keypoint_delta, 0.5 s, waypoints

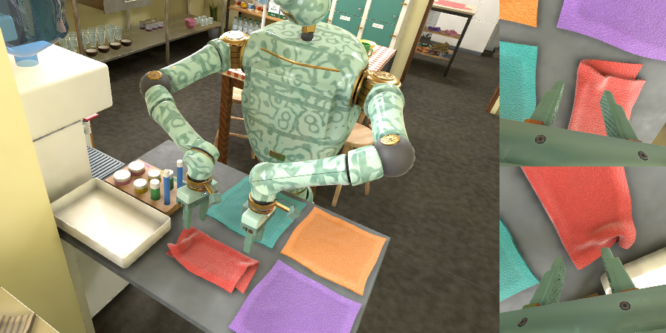R -77 741 750, -5 99 -9, -65 -10 -75, 47. L 90 740 682, -4 100 -8, -49 -9 -86, 49. Base. Camera 816, 6 58 81, 99 -11 0

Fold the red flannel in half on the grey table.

R504502509486501498506496484 L490505487496496495496500494 B500500500
